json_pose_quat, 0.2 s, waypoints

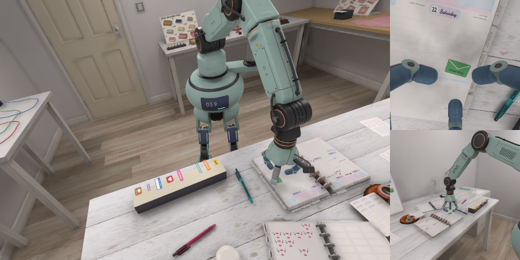R 514 203 794, -1 0 -100, 3 -100 0, 43, tips 0 -30 132, 25 15 133, -26 15 133. Base. Camera 942 23 1353, -78 -14 -62, -6 99 -14
{"arm": {"position": [0.514, 0.203, 0.794], "rotation": [0.001, 1.000, 0.015, -0.005], "gripper": 0.043, "thumb": [0.000, -0.030, 0.132], "index": [0.025, 0.015, 0.133], "middle": [-0.026, 0.015, 0.133]}, "base": [0.000, 0.000, 0.000]}

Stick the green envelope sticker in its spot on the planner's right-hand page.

{"arm": {"position": [0.512, 0.205, 0.801], "rotation": [0.001, 0.999, -0.042, -0.005], "gripper": 0.044, "thumb": [0.000, -0.030, 0.133], "index": [0.026, 0.015, 0.133], "middle": [-0.025, 0.015, 0.133]}}
